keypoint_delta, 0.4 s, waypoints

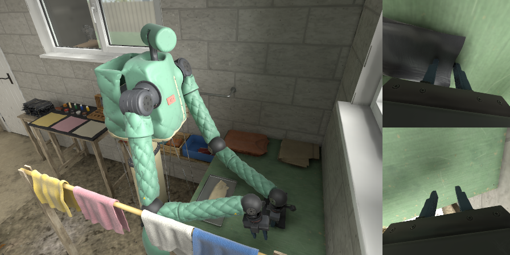R 266 1032 661, 25 96 -10, 89 -27 -36, 41. L 391 1160 827, 2 100 5, -38 6 -92, 35. Base. Camera 1974, -3 53 85, 100 6 0

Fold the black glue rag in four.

R500501500500499499500499499 L502502509507499513497500488 B499500500
